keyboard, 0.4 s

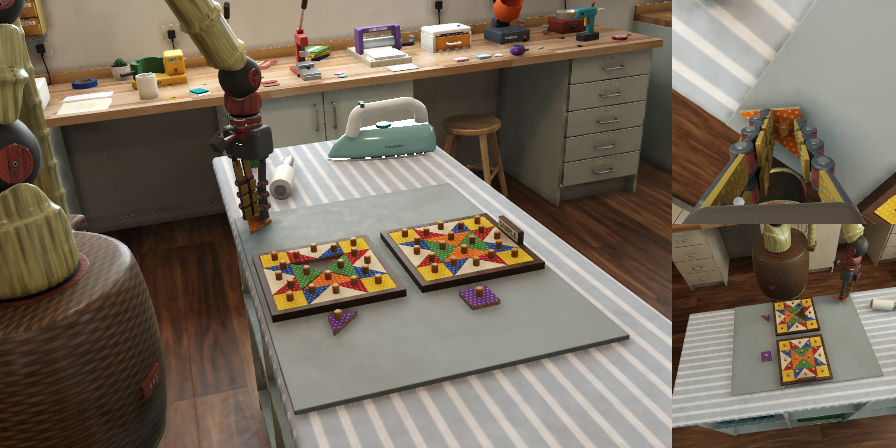R -204 554 1302, 0 100 -1, 82 -1 -57, 23. Base. Camera 597, -3 42 91, 100 7 0

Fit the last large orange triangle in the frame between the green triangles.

> f3 x23
